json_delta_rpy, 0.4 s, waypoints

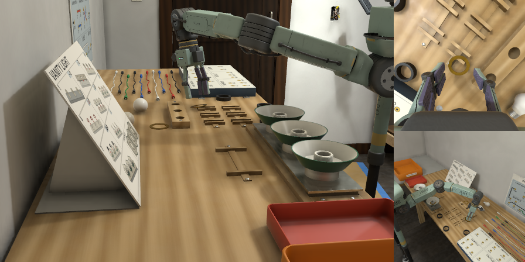R 652 -403 906, -13 16 -98, 86 51 -3, 63. Base. Camera 1029 1040 1253, -24 -92 -31, -97 25 1

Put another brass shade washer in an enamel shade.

{"arm": {"position": {"x": -6.7, "y": 7.9, "z": -37.0}, "rotation": {"roll": -9.8, "pitch": -5.9, "yaw": 1.0}}, "base": {"forward": 0.2, "left": 0.2, "turn_left": 0.0}}
